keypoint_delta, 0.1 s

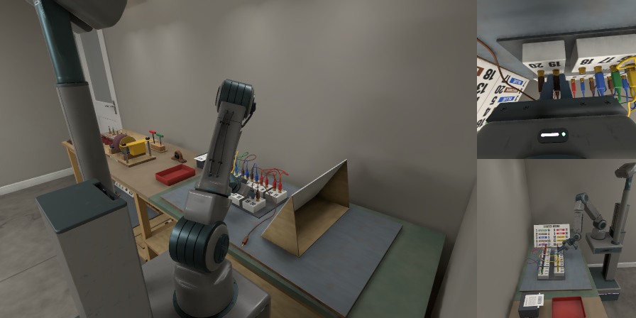R 34 552 986, 56 63 54, -70 1 71, 12. Base. Camera 629, -1 36 93, 100 4 0

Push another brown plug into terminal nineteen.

R502496502488506505504506488 B500500500
